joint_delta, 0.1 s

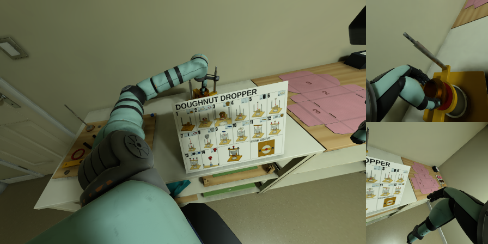R joints 143 48 -86 112 -113 99 -116, 406 10 371, 0 0 -100, 100 0 0, 81, tips 13 -10 103, 18 89 104, 3 90 105. L joints 39 77 -20 96 76 -96 89, 550 496 138, 0 4 -100, -78 -62 -2, 41, tips 14 -11 104, 18 -65 106, 4 -65 105. Torso joints 209. Base. Head 52 41. Camera 131 69 530, 34 59 -73, 78 -61 -13

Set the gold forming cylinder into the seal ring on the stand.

L498496498496494505498485t501486498i500509499m499505499 B500500500
